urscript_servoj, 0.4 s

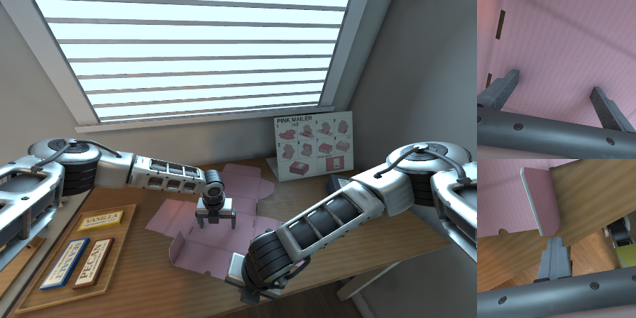R joints 85 16 -122 123 -122 56 -52, 257 2 44, 4 21 -98, -17 -96 -21, 0. L joints 83 23 -117 87 84 -61 69, 440 100 15, 0 0 -100, 3 -100 0, 103. Torso joints 436. Base. Camera 124 6 545, 80 5 -59, 6 -100 0
servoj([1.4795, 0.2730, -2.1255, 2.1433, -2.1282, 0.9721, -0.9136]) # right
rq_move(255) # right
servoj([1.4454, 0.4030, -2.0358, 1.5225, 1.4666, -1.0564, 1.2083]) # left
rq_move(17) # left
set_torso([0.436])
set_base([0.000, 0.000, 0.0000])

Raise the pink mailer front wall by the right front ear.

servoj([1.5516, 0.3017, -2.1077, 2.1263, -2.0150, 0.9506, -1.0125]) # right
servoj([1.4243, 0.3850, -2.0478, 1.4926, 1.4564, -1.0471, 1.2087]) # left
rq_move(14) # left
set_torso([0.434])
set_base([0.000, 0.000, 0.0004])
